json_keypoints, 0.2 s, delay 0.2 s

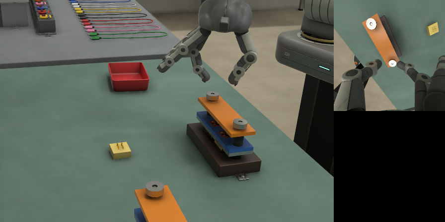R 491 48 178, 0 1 -100, 68 -73 0, 40, tips 0 -33 176, 30 125 157, 0 31 178, -30 125 157. Camera 1179 768 552, -54 -72 -43, -81 58 5
{"arm": {"points": [491.4, 46.9, 298.0, 470.8, 69.5, 178.1, 511.8, 25.5, 177.9], "thumb": [0.0, -32.5, 175.7], "index": [30.3, 124.8, 156.9], "middle": [0.0, 30.9, 177.7], "ring": [-30.3, 124.8, 156.9]}}

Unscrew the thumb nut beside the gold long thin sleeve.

{"arm": {"points": [482.3, 18.7, 270.1, 479.0, 48.7, 150.1, 485.7, -11.4, 150.1], "thumb": [0.0, -33.0, 175.8], "index": [30.3, 124.7, 157.0], "middle": [0.0, 31.3, 177.8], "ring": [-30.3, 124.7, 157.0]}}
